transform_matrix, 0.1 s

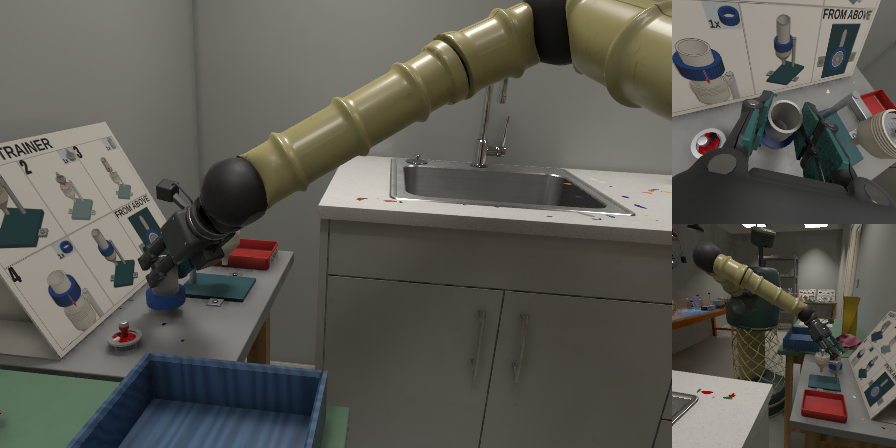R 872 -234 88, 76 -1 -65, -1 -100 0, 38. Camera 215 172 404, 59 -74 -31, -77 -63 4
matrix: 0.655 -0.012 0.756 0.872 -0.009 -1.000 -0.008 -0.234 0.756 -0.001 -0.655 0.088; gripper: 0.038

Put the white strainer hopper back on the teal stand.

matrix: 0.655 -0.012 0.756 0.872 -0.009 -1.000 -0.009 -0.235 0.756 -0.001 -0.655 0.090; gripper: 0.029
